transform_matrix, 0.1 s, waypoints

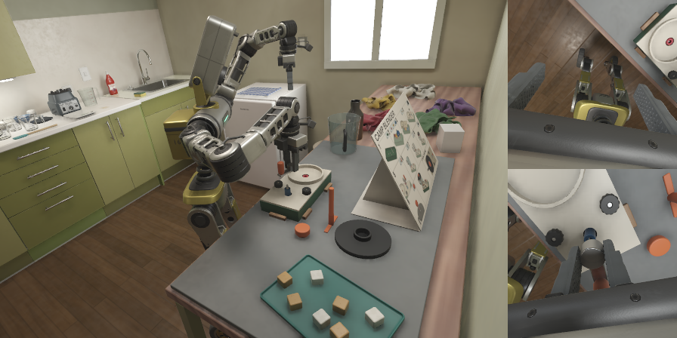R 367 -224 1115, 1 0 -100, 68 -73 0, 27. L 376 145 1311, 0 0 -100, 0 -100 0, 110. Base. Camera 383 -1108 1589, -15 87 -47, 99 10 -12
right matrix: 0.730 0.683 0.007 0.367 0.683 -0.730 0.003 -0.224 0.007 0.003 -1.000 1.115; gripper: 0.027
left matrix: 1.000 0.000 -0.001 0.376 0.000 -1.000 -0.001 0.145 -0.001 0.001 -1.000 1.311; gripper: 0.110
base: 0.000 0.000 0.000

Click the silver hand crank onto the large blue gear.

right matrix: 0.498 0.867 0.002 0.342 0.867 -0.498 0.001 -0.231 0.002 0.001 -1.000 1.097; gripper: 0.000
left matrix: 1.000 0.000 0.000 0.376 0.000 -1.000 0.000 0.145 0.000 0.000 -1.000 1.311
